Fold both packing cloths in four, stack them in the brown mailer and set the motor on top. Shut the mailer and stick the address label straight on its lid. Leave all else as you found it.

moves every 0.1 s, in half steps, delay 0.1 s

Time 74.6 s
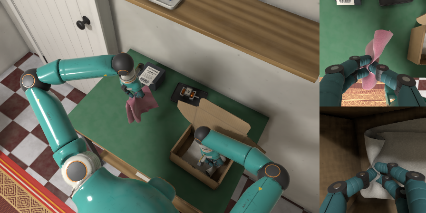C560 R561794340536591480427540555000t500498642i512511643m488507649e586709301 L473725391510598514582500443000t500502644i512490646m488487644e394680373

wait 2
R500496500t500510494i500496499m500482490
R498492501t500494500i500503502m500499495
R498484501t500483504i500508504m500511498
R496476501t500481504i500508503m500512498
R490450500t500484503i500506502m500512500
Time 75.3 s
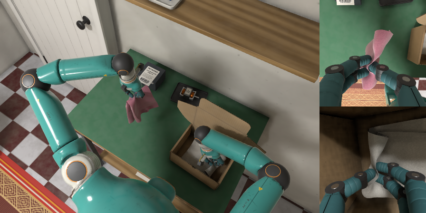C560 R561792340535591480427540556008t500489644i512515645m488511646e586707301 L473725391510598514582500443000t500502644i512490646m488487644e394680373

R486424500t500494501i500502501m500506500e494450499
R484408501t500499500m500502500e492440496
R484406499 L503500498
R496404488503502505500t500501500 L529500482
R515410470510506510500 L556504466
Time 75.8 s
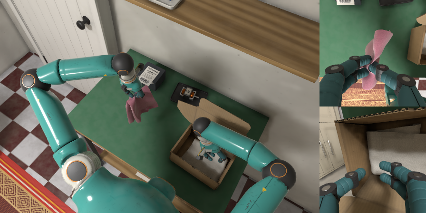C560 R557770340535592481427540556023t500479645i512519647m488520646e587693298 L474725391510598514582500443000t500502644i512490646m488487644e396680374

R543428446518510519500 L579504452
R560444429523514526500 L589504446
R568452419525516529500e576482333 L592504443e591472519
R569452420526516531500e558488318 L590504444e595470514
R572450425530516535500e538500306 L590506444502502499500e598476507
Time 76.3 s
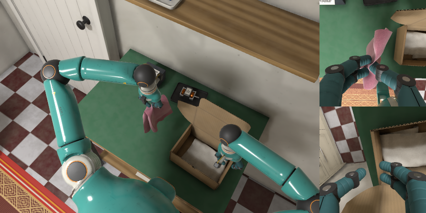C560 R568754326517598495428516568022t500480645i512519647m488520646e602686270 L493726379510598514582500443000t500502644i512490646m488487644e414675379

R572456435530518543500 L590508444e600482504
R565460464528522554500 L590504444
R556468493527522564500 L592504446
R549476515528522568500 L592504446
R543480526528522568500 L590506447
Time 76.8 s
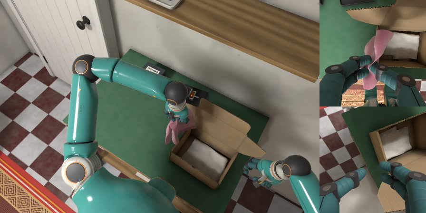C560 R584742314474594522446467578022t500480645i512519647m488520646e606690227 L518728364510598515581500442000t500502644i512490646m488487644e441670379

R539484529528520568500 L592506446e600490465
R535486526526520565500 L587506449
R526488521520516550500 L563504461
R515494514512508531500 L537504477
R507494510508506519500 L524500486
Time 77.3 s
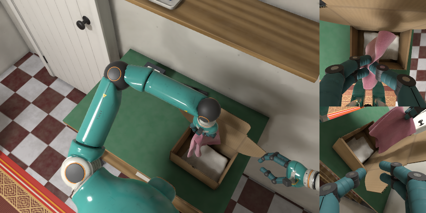C560 R594737322435557551494429571022t500480645i512519647m488520646e607696222 L541729350510598515581500442000t500502644i512490646m488487644e467669370

R506496508507506517500e504522499 L524500486500502497500e513502494
R510496508507506517500e508542497 L526502485e524500486
R510498508507504517500e509552499 L526502485e526500485
R510496508508504519500e507556495 L527502483
R511494509509506523500e506566498 L541518474500500497500
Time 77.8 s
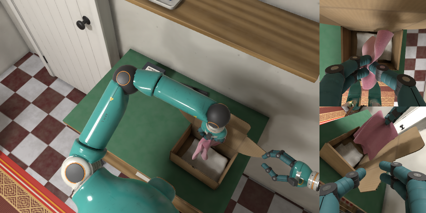C560 R596736324429542557509425566022t500480645i512519647m488520646e609707222 L548729346511598515581500441000t500502644i512490646m488487644e474670366

R516492513511510529500e504576499 L557538463499500496500
R514496510509508523500e503558500 L560558461497502495500
R507500503 L551572465495502493500
L544572469494502492500
L540566470494502492500
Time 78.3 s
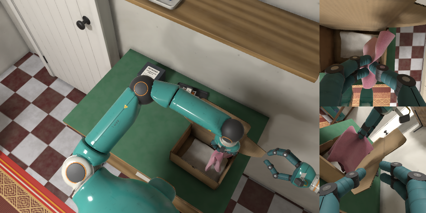C560 R599734326427526563525424560022t500480645i512519647m488520646e609718222 L562743336515598512580495441000t500502644i512490646m488487644e487679361

L517564486498500497500
L487560509504500502500
L462552526507498507500
L451546534508496511500
L447544537509498513500
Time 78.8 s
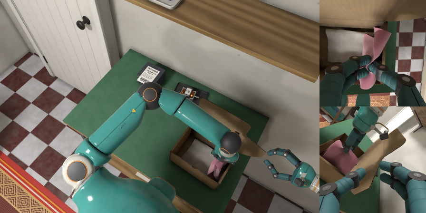C560 R599734326427526563525424560022t500480645i512519647m488520646e609718222 L561759337514598514581497441000t500502644i512490646m488487644e489685364

L447546537510498515500
L449546535511496516500
L449548535511496516500
L451548534513496518500
L455550534513496518500e508514497
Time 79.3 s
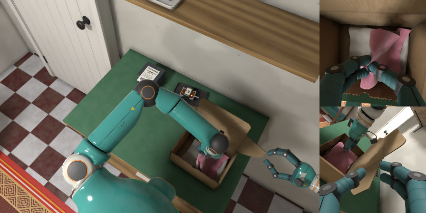C560 R599734326427526563525424560022t500480645i512519647m488520646e609718222 L548770346501597523582513444000t500502644i512490646m488487644e487687367

L456556531513496518500t500478486
L459556529513496518500
L464554525511496516500
L475542520511498512500
L479538515508498511500
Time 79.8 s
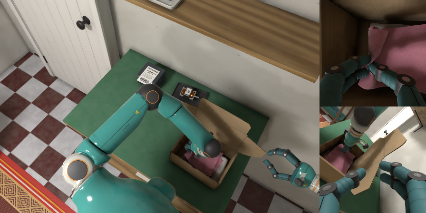C560 R599734326427526563525424560022t500480645i512519647m488520646e609718222 L536785355484593533580532450000t500501644i512490647m488487644e489693366

L482536513507498510500
L490522507
L497508502
hold
hold
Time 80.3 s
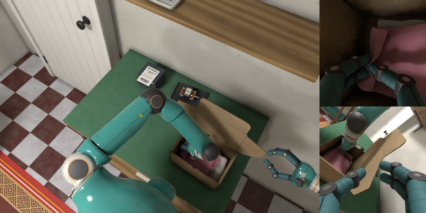C560 R599734326427526563525424560022t500480645i512519647m488520646e609718222 L533792358478590538579539452000t500501644i512490647m488487644e491698366

L500496500
L500492500t500489492i500513494m500503499
L500486500t500517502i500488501m500484503
L500478497t500542502i500467500m500470503
L504454492t500542503i500467501m500468502
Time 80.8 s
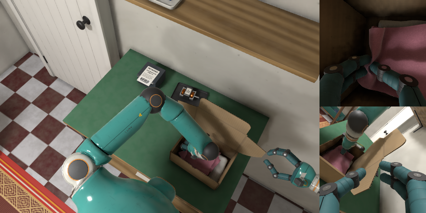C560 R599734326427526563525424560022t500480645i512519647m488520646e609718222 L532790358478590538579539452009t500509644i512486647m488479645e491697366

L508430490t500531500i500472499
L508414487t500515499i500486499m500488500
L505408487500498500500
L492412496500492497500m500499500
L472424512501486494500e456444511
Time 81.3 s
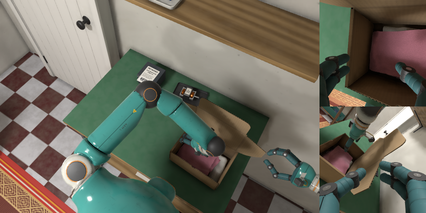C560 R599734326427526563525424560022t500480645i512519647m488520646e609718222 L534769354479590537580538453080t500549646i512452647m488451647e488686364

L445454536501476487500e432456532
L424486555502468482500e411472550
L414502565501466480500e399480551
L411504564501466480500
L411504562502464482500
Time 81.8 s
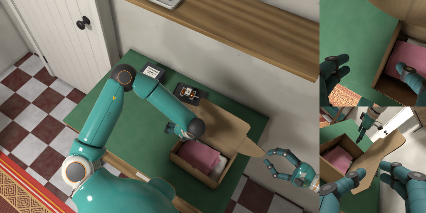C560 R599734326427526563525424560022t500480645i512519647m488520646e609718222 L514761369484593533595524479080t500549646i512452647m488452647e462674376

L414506562502464482500
L419506569501462480500
L429506576501462477500
L451508588501460477500e408514511
L477510596500456478500
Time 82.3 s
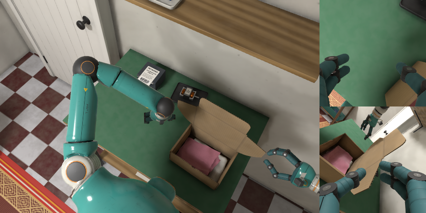C560 R599734326427526563525424560022t500480645i512519647m488520646e609718222 L494763388492595529599504514080t500549646i512452647m488452647e432677383

L508512602498456480500
L531514600498460480500
L544514598498462480500
L552514593497462482500e542526512
L563514583497462482500e558528510
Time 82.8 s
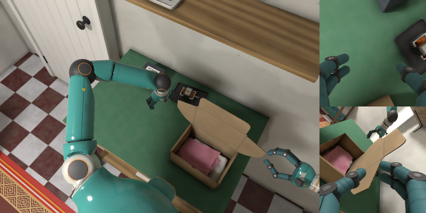C560 R599734326427526563525424560022t500480645i512519647m488520646e609718222 L502767415500597524585488551080t500549646i512452647m488452647e434685386

L571516575496462481500e565534509
L583516564496460481500
L591520554495460482500
L596520543495462482500
L587522534496466483500
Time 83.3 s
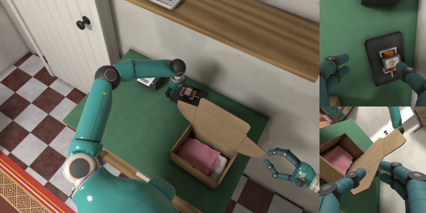C560 R599734326427526563525424560022t500480645i512519647m488520646e609718222 L524772432508598520558479579080t500549646i512452647m488452647e455697387

L561532521498478490500
L533538509498488494500
L512526504
hold
hold
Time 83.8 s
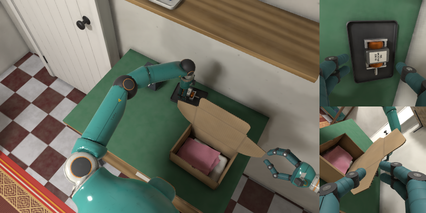C560 R599734326427526563525424560022t500480645i512519647m488520646e609718222 L533778435511598519547478585080t500549646i512452647m488452647e465705385

hold
L508520504503494498500
L517542510506488498500
L518556512506488498500
L515554514
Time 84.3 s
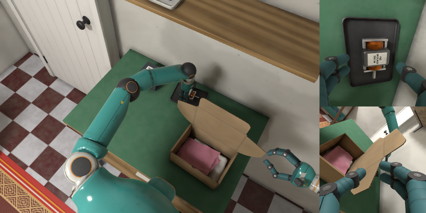C560 R599734326427526563525424560022t500480645i512519647m488520646e609718222 L535786437511597523542475587080t500549646i512452647m488452647e469710384

L508550511502498499500
L504540509
L502522506
hold
hold
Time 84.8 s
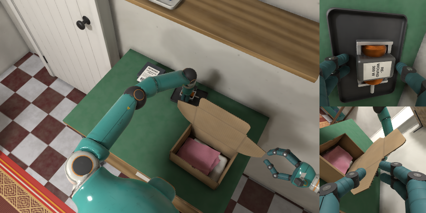C560 R599734326427526563525424560022t500480645i512519647m488520646e609718222 L537794439511597523541474588080t500549646i512452647m488452647e473718382

hold
Lt500491500i500508500m500508500
Lt500487500i500512500m500512500
Li500512500m500512500
Lt500490500i500512500m500512500
Lt500498500i500502500m500502500
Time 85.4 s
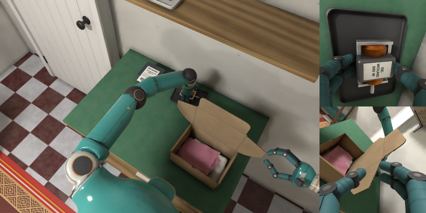C560 R599734326427526563525424560022t500480645i512519647m488520646e609718222 L536794439511597523541474588058t500538646i512463647m488463647e473718382

Lt500490498i500506499m500506499
Lt500479494i500514497m500514497
Lt500473491i500520495m500520495
Lt500475492
Lt500473491i500523494m500524494
Lt500473492
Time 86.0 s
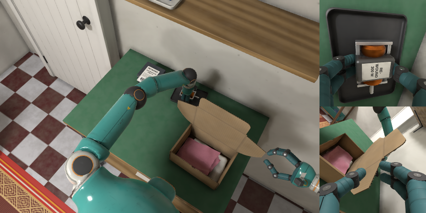C560 R599734326427526563525424560022t500480645i512519647m488520646e609718222 L536794439511597523541474588052t500534645i512465646m488465646e473718382

hold
Li500523495
L498484497
L493454490
L484424487
L466410480
L446424472
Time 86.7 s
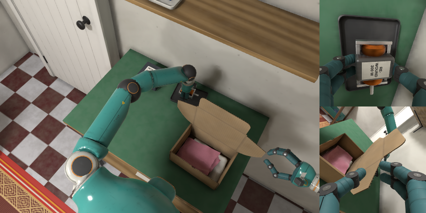C560 R599734326427526563525424560022t500480645i512519647m488520646e609718222 L533781436511596524541474587052t500534645i512465647m488465647e464705385

L426436467
L412446461498498501500e401428508
L408452455e401434501
L415456445e403446494
L419464432e410458490
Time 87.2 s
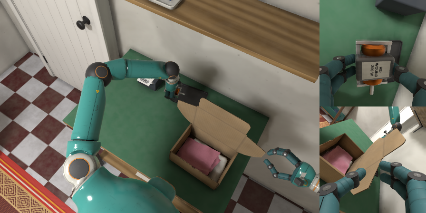C560 R599734326427526563525424560022t500480645i512519647m488520646e609718222 L511768425511596524540474588052t500534645i512465647m488465647e438688387

L429464423e417458482
L438474411e430466480
L448480405e440474481
L458480400498502501500e449480482
L475482398e474480487
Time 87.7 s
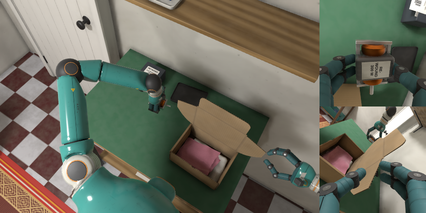C560 R599734326427526563525424560022t500480645i512519647m488520646e609718222 L496762404511596524540473588052t500534645i512465647m488465647e421680383

L502486398498504501500e509480492
L534486406498508501500e545476498
L564490417498510501500e578476500
L583494430498510501500e600486501
L591494439498510501500e609490495
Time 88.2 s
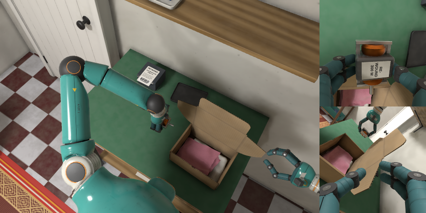C560 R599734326427526563525424560022t500480645i512519647m488520646e609718222 L505760377512597523546474585052t500534645i512465647m488465647e432674381

L593496440498510501500e605492490
L592496443498510501500e602494482
L594496442499512498500e600500476
L595496441499512498500e597504471
L588502444500510500500e592512470
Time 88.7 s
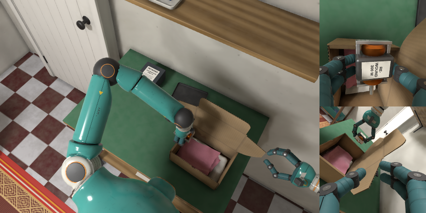C560 R599734326427526563525424560022t500480645i512519647m488520646e609718222 L531759361514597520555476580052t500534645i512465647m488465647e460673376

L580512447500506500500e586518469
L566530454e575524472
L549546466499502498500e562528477
L530562479e547536487
L510572490e532540497
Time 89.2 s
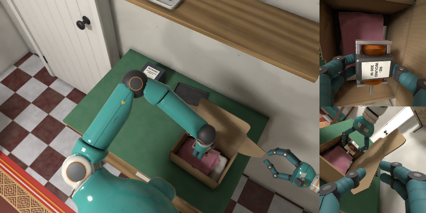C560 R599734326427526563525424560022t500480645i512519647m488520646e609718222 L546768351514597519557476578052t500534645i512465647m488465647e477679370

L500572497e523538501
L498560501
L497538500
L497516500
L499500498
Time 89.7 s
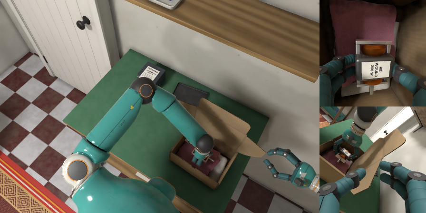C560 R599734326427526563525424560022t500480645i512519647m488520646e609718222 L547784350514597519557476578052t500534645i512465647m488465647e483689370

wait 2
L500498500
L500504500
L500508500
L500508500
L500506500
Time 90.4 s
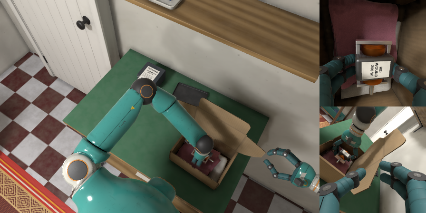C560 R599734326427526563525424560022t500480645i512519647m488520646e609718222 L547786350514597519557476578052t500534645i512465647m488465647e484690370

L499508498
L499508498
L499508498
L500508500
L499508498
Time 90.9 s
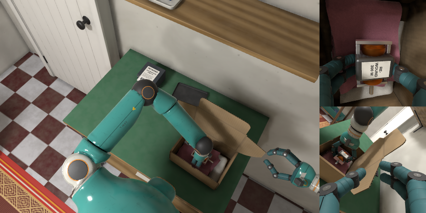C560 R599734326427526563525424560022t500480645i512519647m488520646e609718222 L547789350514597519557476578052t500534645i512465647m488465647e485692370

L499506498
L499508498
L500508500
L500508500
L500508500
